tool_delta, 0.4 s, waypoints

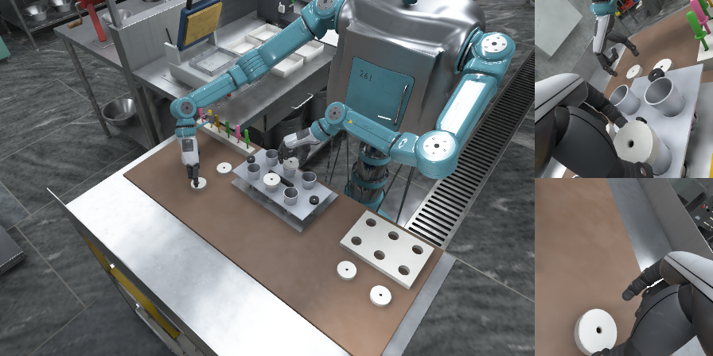R -256 883 843, 1 100 0, 8 0 -100, 46, tips 15 5 124, 15 89 125, 7 44 74. L 57 818 836, -15 99 -2, 98 15 8, 30, tips 15 -15 124, 15 -77 125, 6 -45 62. Base. Camera 1798, -2 73 68, 100 2 0

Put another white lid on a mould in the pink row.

R500500500500500500501t500500500i500500500m500500500 L500497506494500500485t501479496i502520496m500500500 B500500500
